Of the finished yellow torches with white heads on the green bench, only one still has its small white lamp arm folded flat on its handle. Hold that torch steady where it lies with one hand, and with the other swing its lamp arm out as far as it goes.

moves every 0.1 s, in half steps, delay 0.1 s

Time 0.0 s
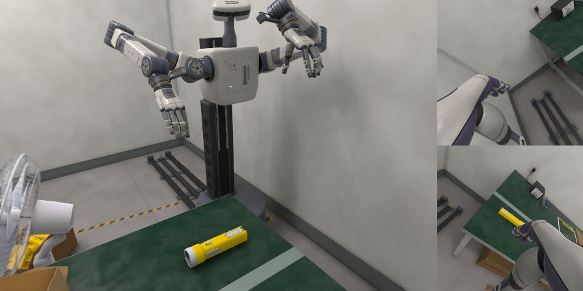C523 R464571455500600500552500414096t515488623i521606624m504606625r487607622l472604602e401497535 L565531474500600500448500585096t515512623i521394624m504394625r487393622l472396602e604510555

hold
B502500498
B507500491
B514500481
B522500471
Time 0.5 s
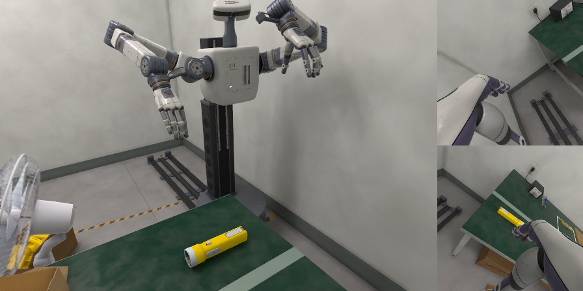C523 R462571455500600500550500414096t515488623i521606624m504606625r487607622l472604602e401497535 L563531472500600500449500586096t515512623i521394624m504394625r487393622l472396602e604510553

B530501463
B537502455
B544503447
B549506440
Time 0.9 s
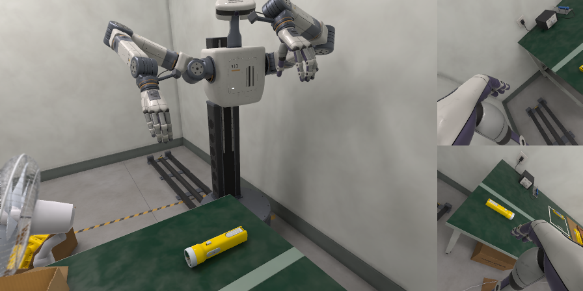C523 R452571449500600500540500408096t515488623i521606624m504606625r487607622l472604602e399497537 L554531455500600500460500592096t515512623i521394624m504394625r487393622l472396602e604510533

B555509434
B560512429
B564516424
B567521420
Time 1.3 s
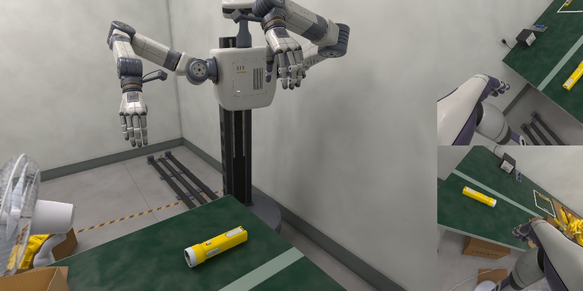C523 R436571444500600500521500402096t515488623i521606624m504606625r487607622l472604602e401497540 L537531430500600500479500598096t515512623i521394624m504394625r487393622l472396602e601510498

B567526419
B567530418
B565533417
B560536420
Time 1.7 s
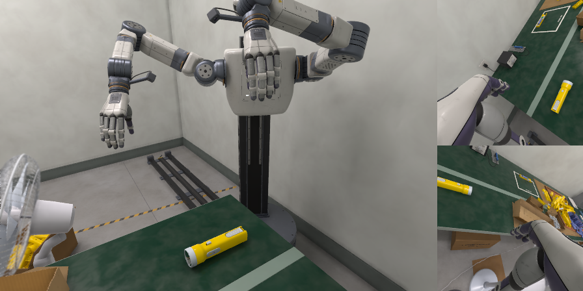C523 R423571444500600500497500400096t515488623i521606624m504606625r487607622l472604602e411497545 L518531405500600500503500600096t515512623i521394624m504394625r487393622l472396602e595510456

B556539422
B552541425
B546540429
B539538435
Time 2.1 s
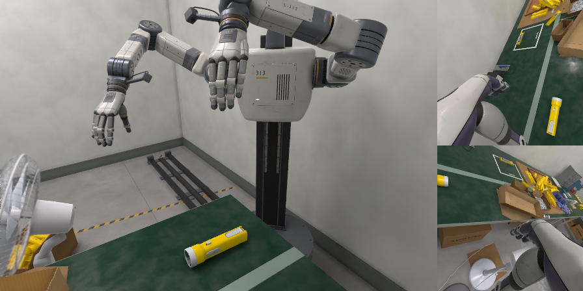C523 R417571449500600500475500403096t515488623i521606624m504606625r487607622l472604602e428497550 L500531390500600500525500597096t515512623i521394624m504394625r487393622l472396602e587510422

B533536441
B527533448
B522528456
B516522465
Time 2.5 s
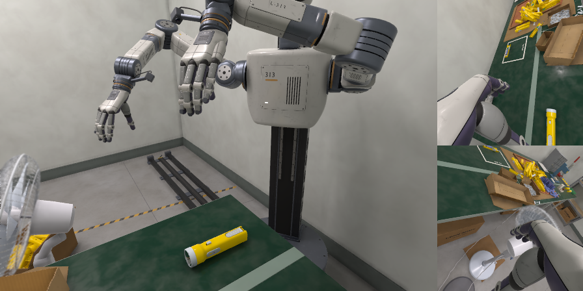C523 R416571457500600500459500409096t515488623i521606624m504606625r487607622l472604602e444497555 L489532385500600500541500591096t515512623i521394624m504394625r487393622l472396602e578510400

B511517475
B507511484
B503505492
hold
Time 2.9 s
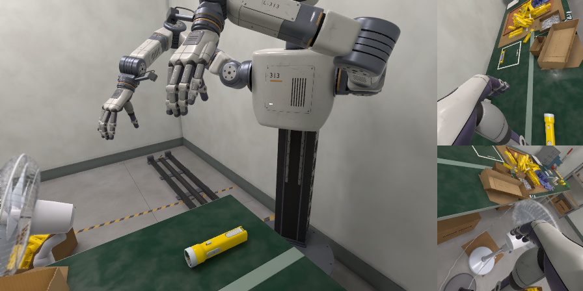C523 R417571461500600500453500412096t515488623i521606624m504606625r487607622l472604602e453497556 L484532384500600500547500588096t515512623i521394624m504394625r487393622l472396602e574510392

hold
hold
hold
hold
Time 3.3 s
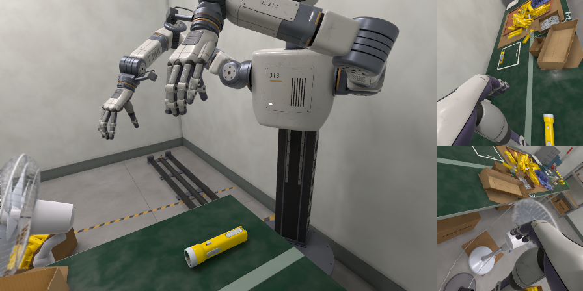C523 R417571462500600500453500412096t515488623i521606624m504606625r487607622l472604602e453497557 L484531385500600500547500588096t515512623i521394624m504394625r487393622l472396602e574510392

hold
R500504500
R503508499499498497500e491524507
R506516496498496493500e482546515
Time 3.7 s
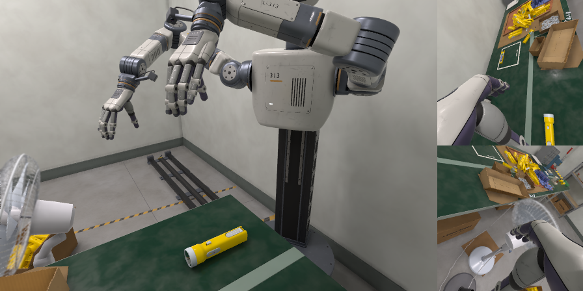C523 R417571461500600500453500412096t515488623i521606624m504606625r487607622l472604602e453497557 L484531384500600500547500588096t515512623i521394624m504394625r487393622l472396602e574510391

R508522490496494492500e474566514
R512530483497492490500e469578510
R519534475497488490500e465592503
R527534461498484489500e460604492
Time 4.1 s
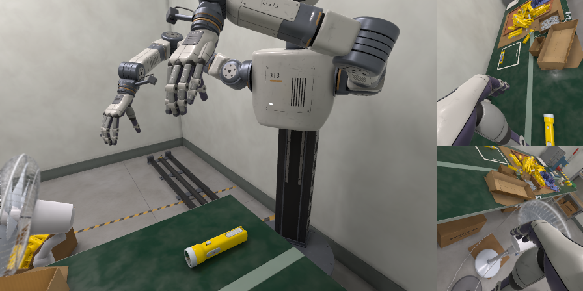C523 R419576459506600498457501410096t515488623i521606624m504606625r487607622l472604602e449508559 L484531385500600500547500588096t515512623i521394624m504394625r487393622l472396602e574510391

R535534449498480489500e457612476
R543530437499476491500e457610459
R551524429499474496500
R556514424499472497500
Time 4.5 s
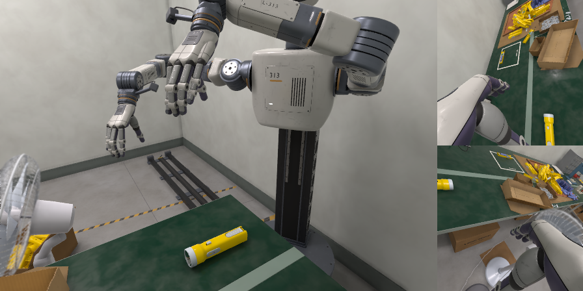C523 R426582449513599498470502405096t515488623i521606624m504606625r487607622l472604602e441529555 L484531385500600500547500588096t515512623i521394624m504394625r487393622l472396602e574510391

R556506424499472497500e469582425
R556498426500472500500e474562423
R553492434499474504500
R547492445501478504500
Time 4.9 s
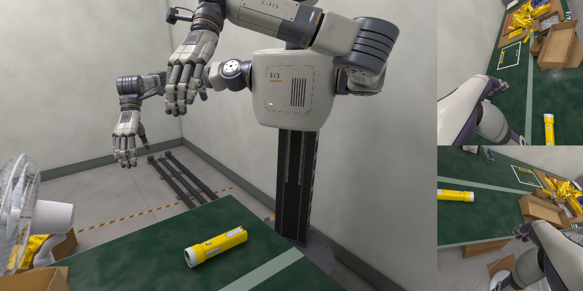C523 R437583434514599501488502401096t515488623i521606624m504606625r487607622l472604602e435545542 L484531384500600500547500588096t515512623i521394624m504394625r487393622l472396602e574510392

R535492459501482504500
R523492472499488502500
R511496487499494502500
hold
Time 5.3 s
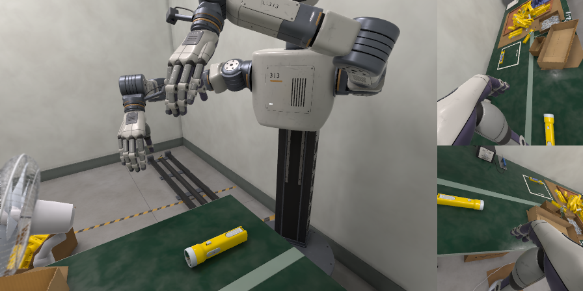C523 R444582427511599502499502400096t515488623i521606624m504606625r487607622l472604602e433551531 L484532384500600500547500588096t515512623i521394624m504394625r487393622l472396602e574510391

hold
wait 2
Li499500500m500508500r500502501
Li497500500m500530494r500525500l501510505
Li495500500m501553474r501555484l504540505
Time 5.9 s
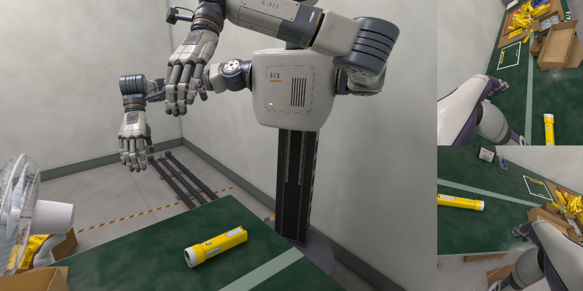C523 R444582427511599502500502400096t515488623i521606624m504606625r487607622l472604602e433551530 L484532384500600500547500588096t515512623i521394624m504396625r487394622l472396602e574510391

Li495500500m502550454r502559458l507562483
Lm502529458r502537446l506551456
Lm501509476r501512463l503523457
Ll500502475
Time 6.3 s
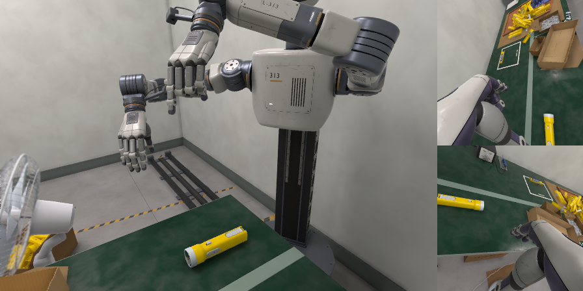C523 R444582427511599502500502400096t515488623i521606624m504606625r487607622l472604602e433551530 L484531384500600500547500588072t515512623i515395624m506455582r489459582l478459586e574510391

Lm500500498r500499497l500499494
Lr500499499l501500498
Ll501500498
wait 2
R507502492501498498500t500511501i500489501m500488500r500488500l500491504 L504508501500508500500t500489501i500516500
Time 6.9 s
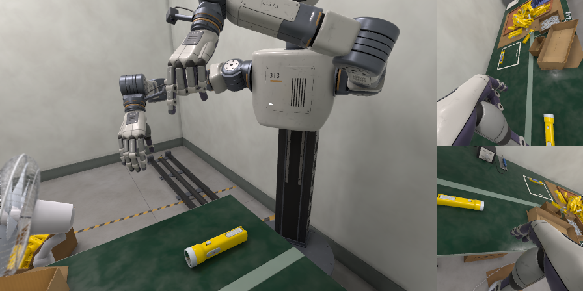C523 R444582427511599502500502400096t515488623i521606624m504606625r487607622l472604602e433551530 L484531384500600500547500588072t515512623i515395624m506456575r490459567l479461561e574510391

R515502482501494498500 L508516501500518500500t500488501i500518498
R523504470499490497500t500513501i500487500m500488500r500489500l500493503 L515528501500530500500t500487500i500515494
R530506464499486497500t500512500i500489500m500488500r500489500l501492503 L519534500500538500500t500490496i501513483
R531508460499486497500t500503500i500499500m500499500r500494500l501494503 L521538501500542500500t500489490i501511486
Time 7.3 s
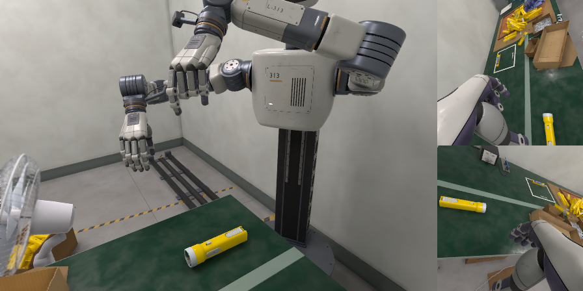C523 R446582424512599502503502400079t515500624i521593625m504594625r488595622l472596606e433553526 L485534385500600500556500583050t515500624i515413622m506456575r490459567l479461560e577513389

R531506460501486496500t500514500i500494501m500496500r500493500l500493502 L520538503500542500500t500488484i501510491
R530506462499486496500t500504500i500496500m500495500r500496500l500495501 L520538503500542500500t501490486i501510498
R530508462499484496500t500503500i500497500m500495500 L518538502502542501500t501489492i501505500
R530510462499484497500i500498500m500496500e503512455 L518538502502544501500t501490497i501505500
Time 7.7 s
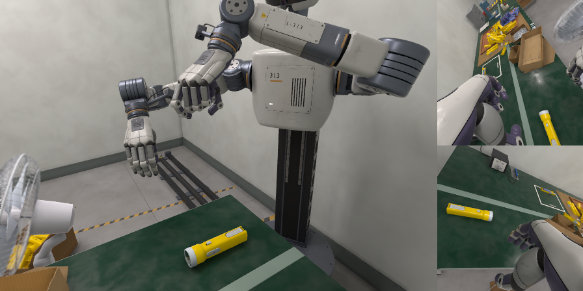C523 R452583416514599503513502401060t515512625i521585626m504587625r488586622l473587609e433557517 L489541385500600499577500564028t516485609i517428608m506456575r490459567l479461560e585521383

R531510460499486497500t500510499i500497499r500499500 L518538502500542500500t500495499
R531510460499486497500t500500499i500498500 L518538502500542500500
R530512462499486496500t500498500 L516538502500542500500e532536488
R530512462499486496500i500501500 L516540502500542500500t501497500e527534490
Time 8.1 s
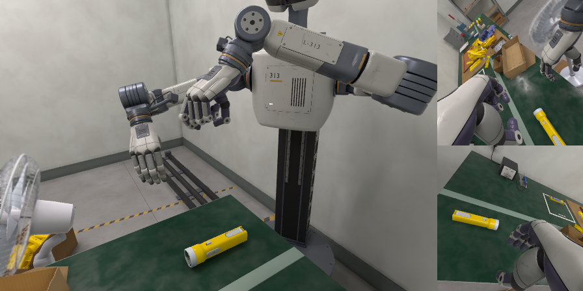C523 R458585409516599504523501403053t515516624i521582625m504583625r488584622l473586609e434560508 L493549386500600500592500540017t516477606i518432608m506456575r490459567l479461560e592529380

R530512462501486498500 L516540502500542500500e526536492
R530514462501486498500 L516540503502542501500t501498500e519538494
R530514462499486497500 L515538501502542501500i500503499m500500499r500500499l500499499e518536496
R530514462499486496500 L515540501500542500500t500499500i500501500
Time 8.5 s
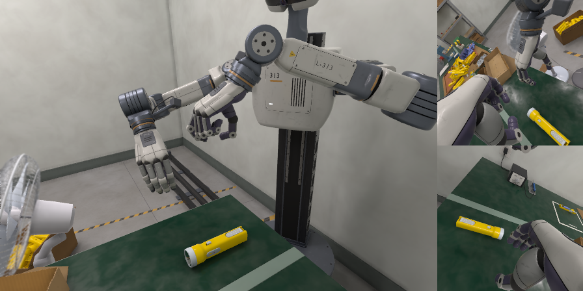C523 R464587401517598506532501405058t515510624i521583625m504583625r488584622l473586609e436563498 L496556386500600500599500512015t517474606i518433608m506456575r490459567l479461560e597536378

R530516462499484496500 L514540503500542500500
R528518463499486497500 L514540503500542500500i500499500m500500501
R528518463499486497500 L515540501501542498500
R528518463499486497500 L515540501501542498500
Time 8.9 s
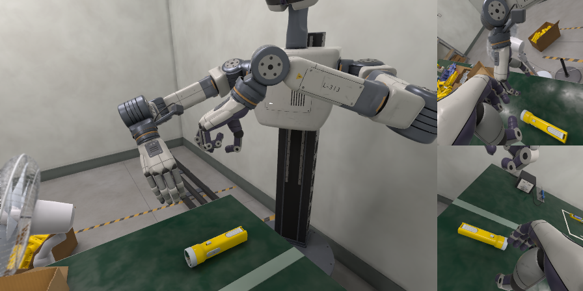C523 R470591394519598508541499409058t515510624i521583625m504583625r488584622l473586609e439565489 L499564386500600500599500484013t517473606i518434608m506456574r490459566l479461559e600542378

R528520463499486496500 L512540502500542500500
R527524465499486496500 L510540501500542500500
R527526465499486496500 L510542501500544500500
R527526467499486497500 L510540501500544500500
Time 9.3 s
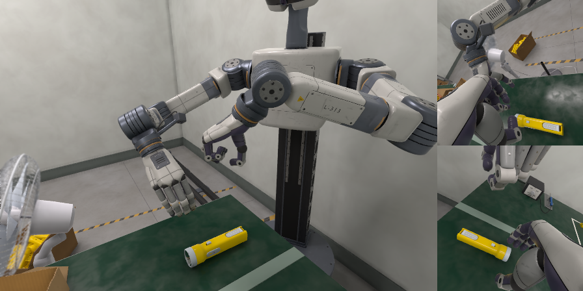C523 R475594387521597509550498413058t515510624i521583625m504583625r488584622l473586609e443567481 L501572387500600500590500457013t517473606i518433607m506456575r490459566l479461559e599548378

R527526467499486497500 L512542502500542500500
R526528469499486497500 L510540501500542500500
R526530469499486497500 L510540501500542500500
R523530472499486497500 L508536501500538500500
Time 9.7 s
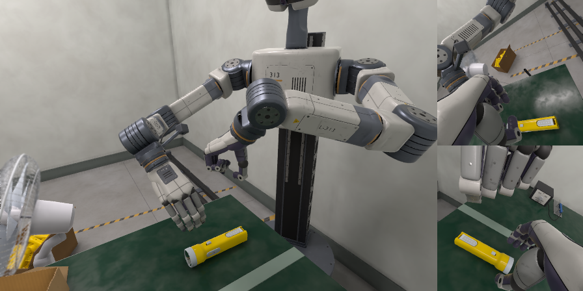C523 R481600381522597511558496419058t515510624i521583625m504583625r488584622l473586609e448570473 L503580387500600500574500433013t517473606i518433607m506456575r490459566l479461559e596553380

R519528475499488497500 L506534500500534500500
R513524481501490498500 L506528500500528500500e482506504
R511518487501492498500 L504522501500522500500e487498502
R507510492 L502510501500512500500e493500502
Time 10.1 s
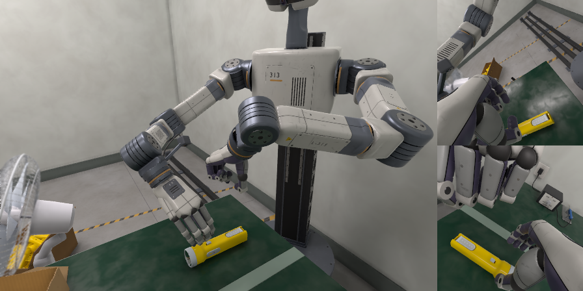C523 R484605376522597513565495424058t515510624i521583625m504583625r488584622l473586609e454571467 L505587387500600500556500417013t517473606i518433607m506456575r490459566l479461559e593556381

Le496500501
R500500500
hold
hold
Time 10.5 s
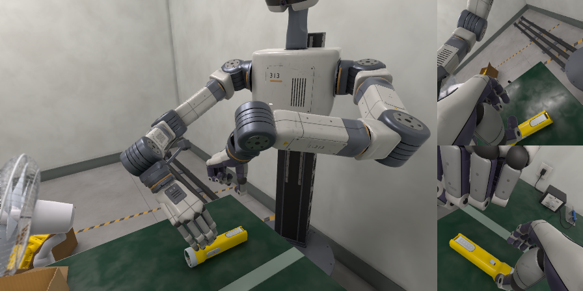C523 R485607375523597513566495425058t515510624i521583625m504583625r488584622l473586609e455572465 L505588387500600500552500414013t517473606i518433607m506456575r490459566l479461559e592556381

hold
R505516504 L493508495
R508534507 L486518493
R508556507500498500500 L484532492
R505562504e509520505 L487540495498500499500
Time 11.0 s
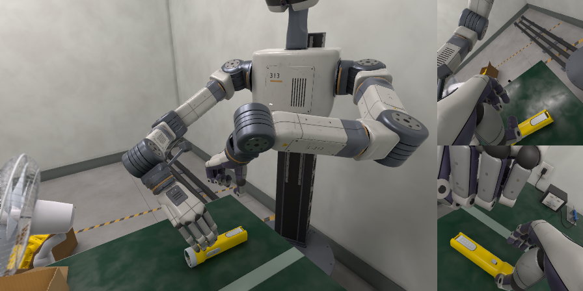C523 R486609375522597513566495425058t515510624i521583625m504583625r488584622l473586609e455573466 L504589387500600500552500414013t517473606i518433607m506456575r490459566l479461559e591556382

R504562501 L493540495
R504552501 L496534499
R502540501 L498526499
R499526502 L499518502
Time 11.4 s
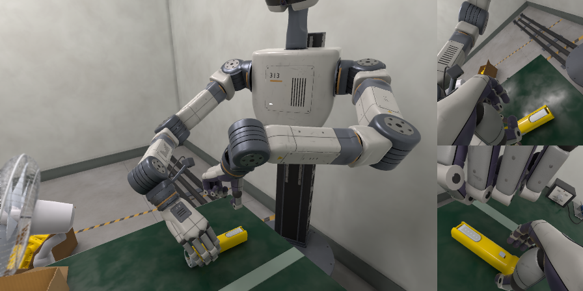C523 R487621376523596513567495426058t515510624i521583625m504583625r488584622l473586609e457577467 L502597386500600500552500415013t517473606i518433607m506456575r490459566l479461559e589559383

R497514501 L500510500
R500504500
hold
Rt500506500i500494500m500494500r500494500l500494500
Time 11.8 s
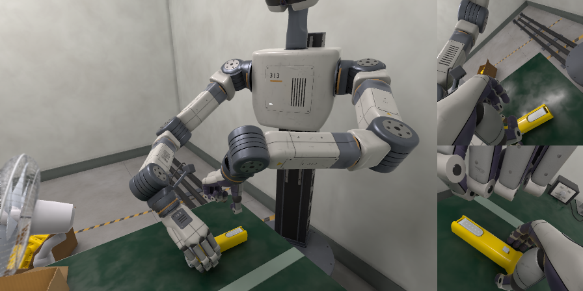C523 R487624376523597513567495426058t515510624i521583625m504583625r488584622l473586609e458578467 L502599386500600499552500414013t517473606i518433607m506456575r490459566l479461559e589560383

Rt500512500i500488500m500488500r500488500l500488500
Rt500512500i500488500m500488500r500488500l500489500
Rt500511500i500488500m500487500r500488500l500489500
Rt500510500i500489500m500489500r500489500l500489500
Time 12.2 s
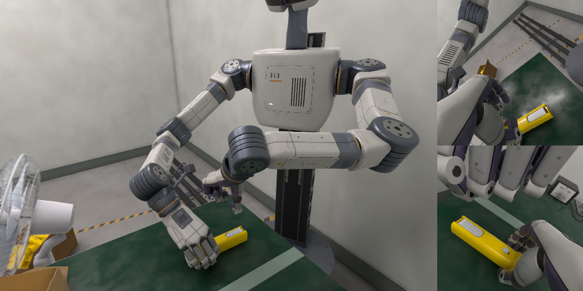C523 R487624376523597513567495426035t515521625i521571625m504571626r488572622l473574609e458578467 L502599386500600500552500414013t517473606i518433607m506456575r490459566l479461559e589560383

Rt500501500i500500499m500494500r500494500l500496500
Rt500505499i500497499m500499499r500495500l500495500
Rt501516496i500493498m500498498r500498499
Rt502526492i500487497m500495497r500497499
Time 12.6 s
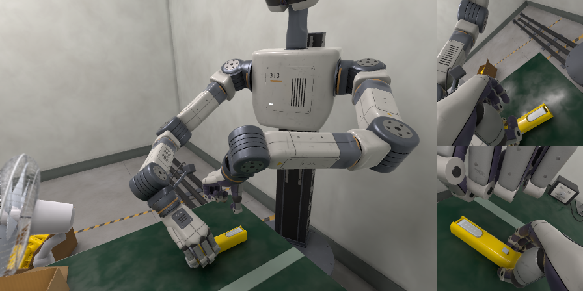C523 R487624376522597513567495426030t515522625i521569625m504566626r487565622l472566609e458578467 L502599386500600499552500414013t517473606i518433607m506456575r490459566l479461559e589560383

Rt502528491i499486496m500494497r500496499
Ri499484496m500493498l500498499
hold
Rr501495498
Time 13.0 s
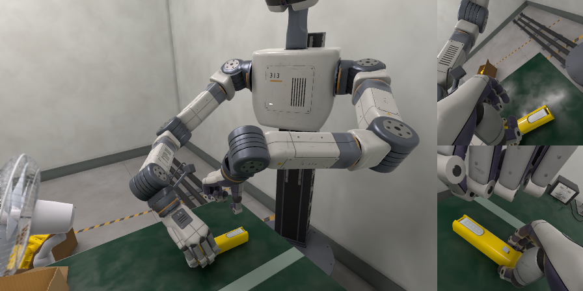C523 R487624376523597513567495426028t516524624i521569625m504566625r487564622l472564609e458578467 L502599386500600499552500414013t517473606i518433607m506456575r490459566l479461559e589560383

hold
hold
L500518500
Rt500526492r500497499l501500500 L503540499502502501500
L503560499502504501500
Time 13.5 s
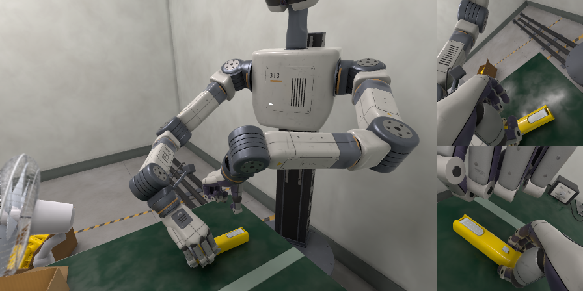C523 R487624376523596513567495426028t516524625i521568626m504565625r488564622l472564609e458578467 L502600386500600499552500414013t517473606i518433607m506456575r490459566l479461559e589560383

L503564499500506500500
Rt499527491 L500566500500504500500
L500566500e497522509
L501558498
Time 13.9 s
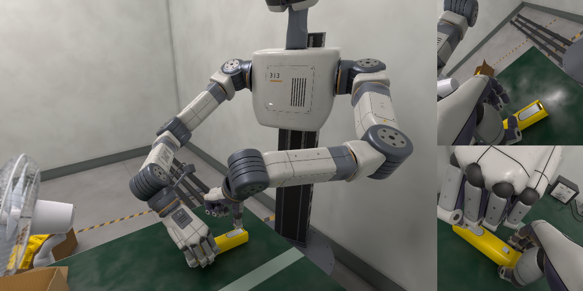C523 R487624376523596513567495426028t516524625i521568626m504565625r487564622l473564609e458578467 L502612386500600500549500413013t517473606i518433607m506456575r490459566l479461559e588566386

L501546498
L500532500
L501520503
L500508500
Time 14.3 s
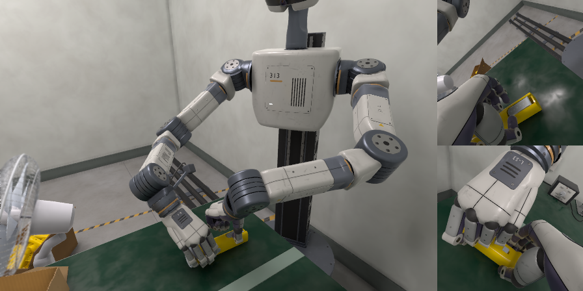C523 R487624376523596513567495426028t516524625i521568626m504565625r487564622l473564609e458578467 L502621385500600501549501413013t517473606i518433607m506456575r490459566l479461559e588570387

L500502500
hold
Lt500495500i500505500
L500500500
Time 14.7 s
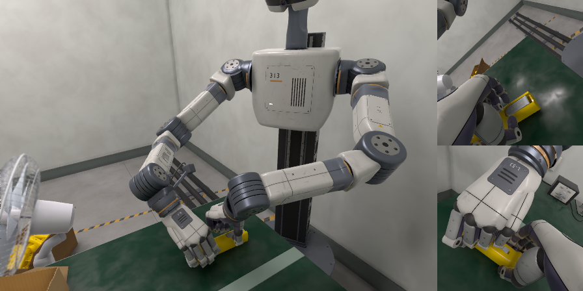C523 R487624376523597513567495426028t515524625i521568626m504565625r487564622l473564609e458578467 L502623386500600500549500413013t517473606i518433607m506456575r490459566l479461559e588570387

Li500505500
Li500505500
Rt499526491l499500500 Lt500499500i500505500
Lt500498500i500505500
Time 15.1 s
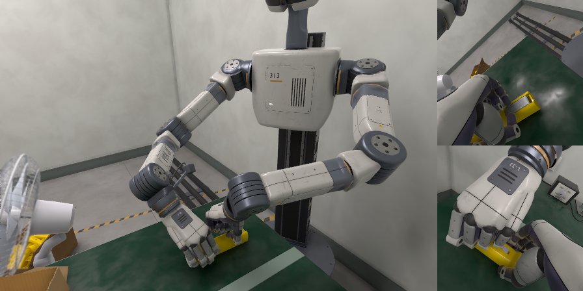C523 R487624376523596513567495426028t516524625i521568626m504565625r487564622l473564609e458578467 L502623386500600500549500413005t517468606i518440608m506456575r490459566l479461559e588570387

Lt500497500i500499500
Lt500500499i500502499m500500499
Lt501497498i501505497m500500497r500500498l500500498
Lt501495497i502509496r500500497
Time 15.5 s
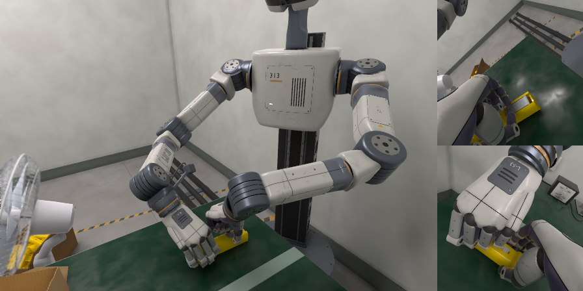C523 R487624376523597513567495426028t515524624i521568626m503565625r487565622l472565609e458578467 L502623386500600500549500413004t517467606i518440608m506456574r490459566l479461559e588570387

Lt501493497m500500497l501500497
Lm500500497r500500497
Rt498526492r501496498l501499500 Lt500492496m500500497r500500497l501499498
Lm500500497l501499498
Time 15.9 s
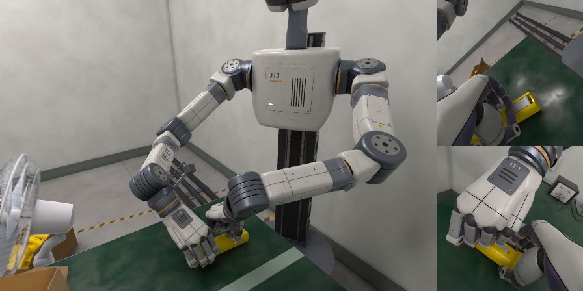C523 R487624376523596513566495425028t515524624i521568626m503565625r487565622l472565609e458578467 L502622386500600500549500413004t518467606i519441608m506456570r490460562l479460556e588570387

Li501509495m500500497r500499497l500500498
Lm500500497l500500498
L500498500
L500494500m500500497r500499497l500499498
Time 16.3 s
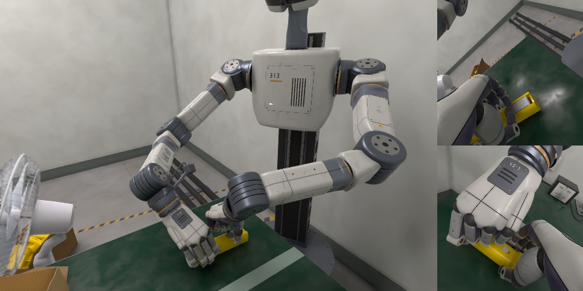C523 R487624376523596513566495425028t515524624i521568626m503565625r488565622l472565609e458578467 L502622386500600500549500413004t517467606i518441608m506456566r490459559l479460554e588570387

L502488501
L504482501
L508478503m500499499r500499499l500499499
L511474504
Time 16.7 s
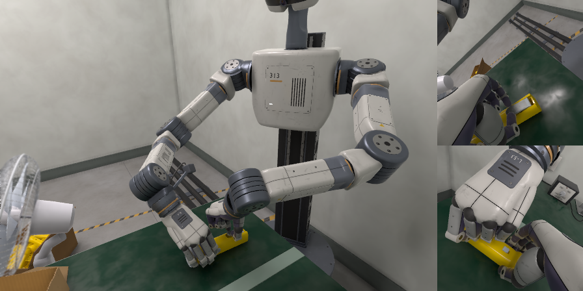C523 R487624376523596513566495425028t515524624i521568626m503565625r488565622l472565609e458578467 L503620386500600500549500413004t517467607i518441608m506456564r490458556l478459552e588569387

L514474507
L518478509
L518482510
L516488508
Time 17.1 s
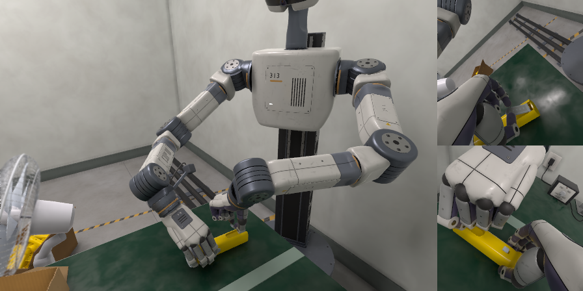C523 R487624376523596513566495425028t515524624i521568626m503565625r488565622l472565609e458578467 L506615387500600500549500413004t517467607i518441608m506455563r490457556l478458551e592568385

L513494507t501496498i501505498
L507496505t500501500i500501500
Rt497526491m501493497r500497499 L504498501t500503501i500498500
L502498501t500505502i499495500
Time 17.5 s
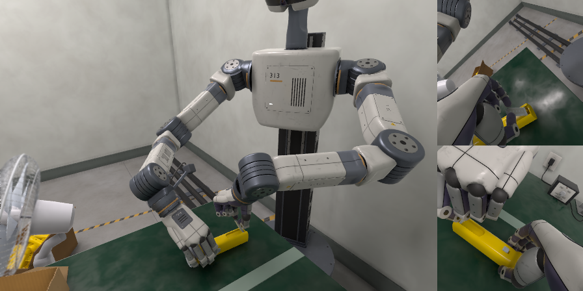C523 R487624376523596513566495425028t515524624i520568626m504565625r488565622l472565609e458578467 L508614388500600500549500413005t517467606i518441608m506455563r490457556l478458551e595568385

L498494499t500503500
L491486501
L482486498i500498500m500500502r500501501l500501501
L477496492m500501505r500501504
